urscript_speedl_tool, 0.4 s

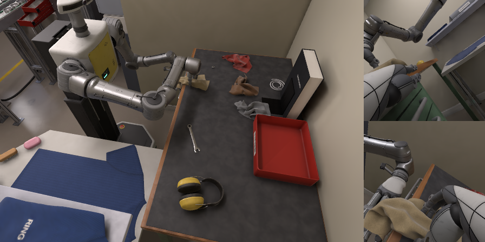R 49 880 1022, -7 100 2, 23 0 97, 46, tips 14 20 134, 25 83 135, 7 83 135, -11 83 131. L -59 1010 1061, 2 77 -64, -2 64 77, 38, tips 31 -105 101, 29 -152 108, 4 -166 110, -19 -157 105. Base. Camera 1820, -1 78 62, 100 1 0

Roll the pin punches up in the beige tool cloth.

speedl(in_tool([0.006, 0.001, 0.000, 0.00, 0.00, 0.00]), a=5) # right
rq_move(178) # right
set_thumb([0.002, 0.001, 0.000]) # right
set_index([0.001, -0.002, 0.002]) # right
set_middle([0.001, -0.002, 0.002]) # right
set_ring([0.000, 0.000, 0.000]) # right
speedl(in_tool([0.000, 0.000, 0.000, 0.00, 0.00, 0.00]), a=5) # left
rq_move(161) # left
set_thumb([0.000, 0.000, 0.000]) # left
set_index([0.000, 0.000, 0.000]) # left
set_middle([0.000, 0.000, 0.000]) # left
set_ring([0.000, 0.000, 0.000]) # left
set_base([0.000, 0.000, 0.000])
